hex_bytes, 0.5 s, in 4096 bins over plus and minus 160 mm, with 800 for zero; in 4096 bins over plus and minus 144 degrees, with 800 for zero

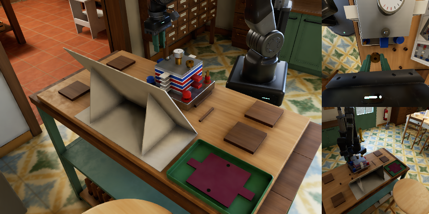R -33 475 991, 0 100 1, -62 0 -79, 27. Base. Camera 645, -4 62 78, 100 6 0

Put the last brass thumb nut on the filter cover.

AD79B15D27FF7FE5DCFF6800800800
